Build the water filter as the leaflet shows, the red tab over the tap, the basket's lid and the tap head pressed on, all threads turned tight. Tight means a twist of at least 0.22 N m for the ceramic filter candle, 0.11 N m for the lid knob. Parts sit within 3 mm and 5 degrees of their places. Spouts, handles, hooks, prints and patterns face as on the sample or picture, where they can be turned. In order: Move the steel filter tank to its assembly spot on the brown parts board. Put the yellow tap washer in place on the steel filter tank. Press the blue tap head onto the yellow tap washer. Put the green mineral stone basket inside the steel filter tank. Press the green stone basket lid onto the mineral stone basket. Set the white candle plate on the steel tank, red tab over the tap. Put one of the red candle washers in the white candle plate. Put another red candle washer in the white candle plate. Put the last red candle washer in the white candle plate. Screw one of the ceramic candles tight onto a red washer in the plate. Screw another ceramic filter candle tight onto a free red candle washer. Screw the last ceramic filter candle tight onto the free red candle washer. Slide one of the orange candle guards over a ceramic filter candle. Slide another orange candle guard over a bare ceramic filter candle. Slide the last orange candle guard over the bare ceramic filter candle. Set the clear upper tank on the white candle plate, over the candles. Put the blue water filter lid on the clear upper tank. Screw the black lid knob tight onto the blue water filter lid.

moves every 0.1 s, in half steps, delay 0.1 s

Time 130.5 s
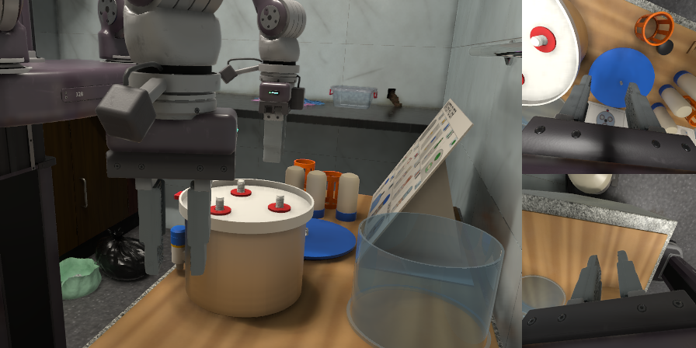C515 R484544337500600500400500497026e448438371 L509545445500600499517501599049e477432472

L552508597500498498500
L552508597
L552508595502498500503
L552512595
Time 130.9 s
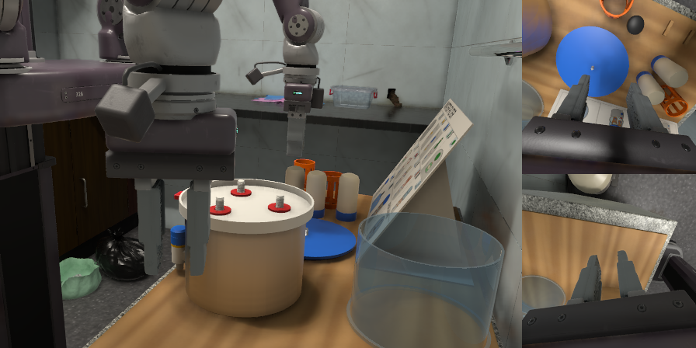C515 R484544337500600500400500497026e448438371 L522547468500600499515501599053e484433484

L552516593502498498500
L545526581502496498500
L534534564
L518534537502498498500
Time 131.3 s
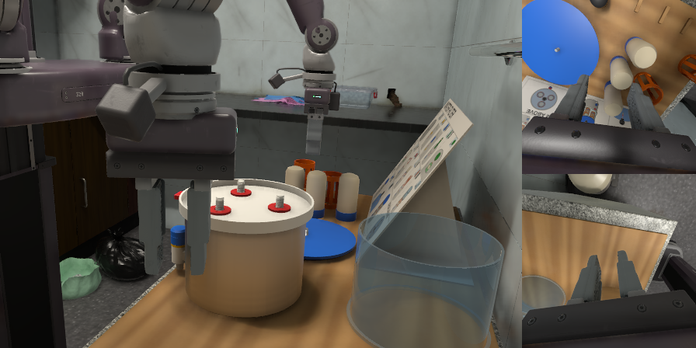C515 R484544337500600500400500497026e448438371 L533550486500600500513500599056e491438494

L507528514502498498503
L500516502
hold
hold
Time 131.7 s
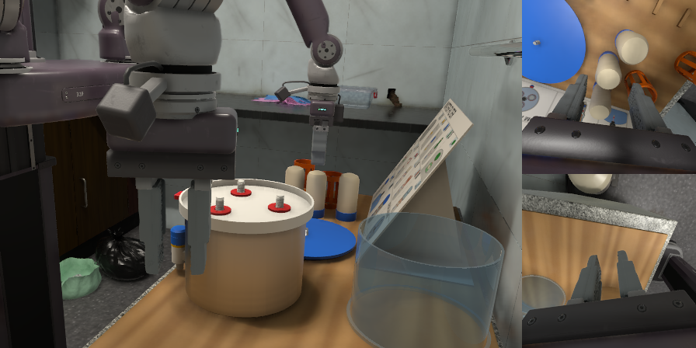C515 R484544337500600500400500497026e448438371 L536556491500600500512500599059e495443496

hold
L498500502
hold
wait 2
L498510500
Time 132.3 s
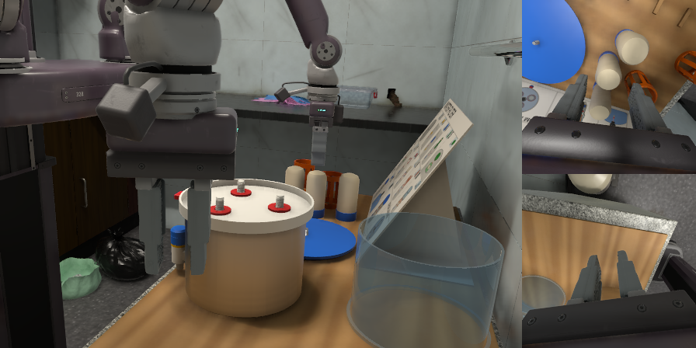C515 R484544337500600500400500497026e448438371 L536557491501600501512499599059e495443496

L500524500498502500500
L500544500
L500556502
L498550502
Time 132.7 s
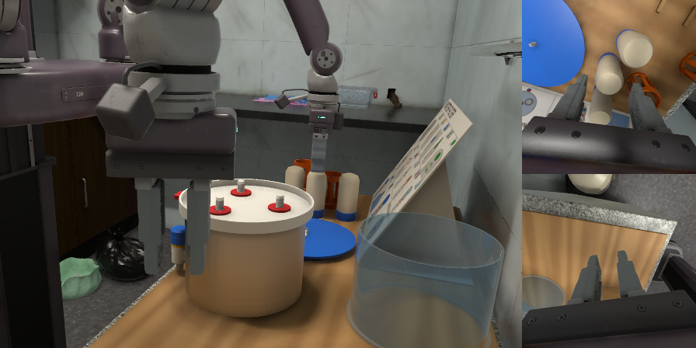C515 R484544337500600500400500497026e448438371 L536562491500600500513500599059e497447496

L498534500
L498516500
hold
hold
